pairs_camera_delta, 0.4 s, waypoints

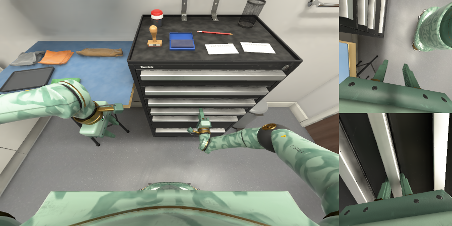R 192 -9 707, -1 -85 53, 0 -53 -85, 24. L -223 64 448, 8 47 88, -6 88 -46, 41. Base. Head 0 58. Camera 1232, 0 -53 -85

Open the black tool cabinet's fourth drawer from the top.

R: position x=+0 y=+5 z=-5 rotation rx=+0.1 ry=-0.3 rz=+0.2 grip=-24 | L: position x=+0 y=+0 z=+0 | base forward=+0 left=+0 turn_left=+0.0
